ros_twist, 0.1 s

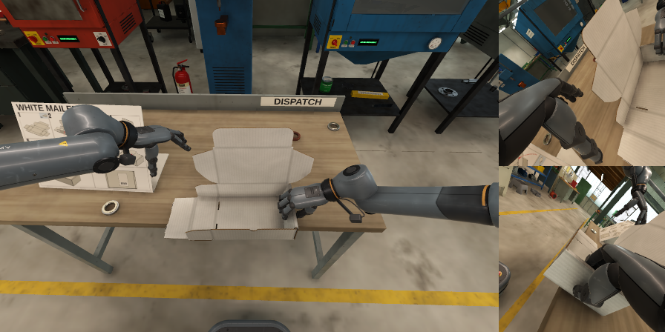R 447 -132 844, 1 24 -97, 2 97 24, 15, tips 18 34 122, 25 65 125, 6 66 124, -14 66 120. L 543 226 1002, 6 -5 -100, -80 60 -8, 96, tips 17 13 122, 29 -106 124, 6 -107 125, -18 -107 121. Base. Head 0 50. Camera 127 -1 1464, 64 0 -77, 0 -100 0

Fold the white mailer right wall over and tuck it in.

right_twist: {linear: {x: 0.006, y: 0.007, z: 0.006}, angular: {x: 0.08, y: 0.02, z: 0.00}}
right_gripper: {position: 0.000}
right_thumb: {thumb_x: -0.008, thumb_y: -0.009, thumb_z: 0.002}
right_index: {index_x: 0.001, index_y: -0.010, index_z: -0.005}
right_middle: {middle_x: 0.000, middle_y: -0.010, middle_z: -0.008}
right_ring: {ring_x: 0.000, ring_y: 0.000, ring_z: 0.000}
left_twist: {linear: {x: -0.010, y: 0.009, z: 0.003}, angular: {x: 0.00, y: 0.00, z: 0.00}}
left_gripper: {position: 0.096}
left_thumb: {thumb_x: 0.000, thumb_y: 0.000, thumb_z: 0.000}
left_index: {index_x: 0.000, index_y: 0.000, index_z: 0.000}
left_middle: {middle_x: 0.000, middle_y: 0.000, middle_z: 0.000}
left_ring: {ring_x: 0.000, ring_y: 0.000, ring_z: 0.000}
cmd_vel: {linear: {x: 0.000, y: 0.000}, angular: {z: 0.00}}
head: {pan: 0.00, tilt: 0.00}
